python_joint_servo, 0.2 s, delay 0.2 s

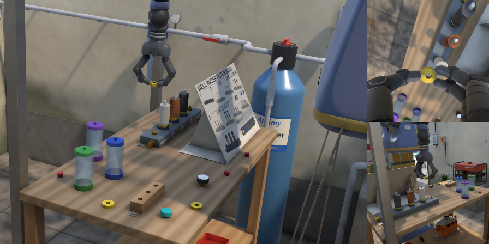R joints 96 41 -116 86 -68 6 -62, 848 -346 207, 1 0 -100, -95 -31 -1, 26, tips 0 -26 159, 15 23 160, -15 23 160. Torso joints 881. Base. Camera -21 1427 798, 36 -87 -35, -91 -41 8
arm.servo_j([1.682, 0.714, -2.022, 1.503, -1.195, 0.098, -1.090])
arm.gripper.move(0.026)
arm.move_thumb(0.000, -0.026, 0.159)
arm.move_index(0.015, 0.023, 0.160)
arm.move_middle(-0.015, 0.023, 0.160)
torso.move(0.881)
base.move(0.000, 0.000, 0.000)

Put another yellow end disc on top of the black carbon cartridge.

arm.servo_j([1.716, 0.854, -2.046, 1.517, -1.207, 0.102, -1.055])
arm.gripper.move(0.012)
arm.move_thumb(0.000, -0.022, 0.157)
arm.move_index(0.015, 0.020, 0.159)
arm.move_middle(-0.015, 0.020, 0.159)
torso.move(0.877)
